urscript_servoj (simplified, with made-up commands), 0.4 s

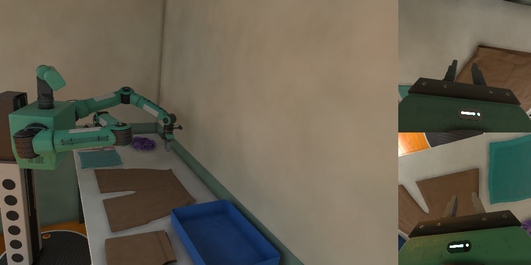R joints 97 -7 -91 113 -84 86 -80, 301 150 167, 0 0 -100, -34 94 0, 36. L joints 108 37 -120 79 108 -76 54, 691 288 145, -1 0 -100, 32 -95 -1, 36. Torso joints 593. Base. Camera 671 -1496 889, 12 94 -32, 99 -9 11
right: servoj([1.6907, -0.1208, -1.5802, 1.9725, -1.4714, 1.5059, -1.3949])
right: rq_move(171)
left: servoj([1.8882, 0.6525, -2.0933, 1.3824, 1.8869, -1.3177, 0.9477])
left: rq_move(172)
set_torso([0.593])
set_base([0.000, 0.000, 0.0000])

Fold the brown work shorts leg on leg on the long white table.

right: servoj([1.6166, -0.2109, -1.6982, 1.9445, -1.5791, 1.4222, -1.3398])
left: servoj([1.7812, 0.5436, -2.0782, 1.2734, 1.8775, -1.2541, 0.9678])
set_base([0.000, 0.000, 0.0005])
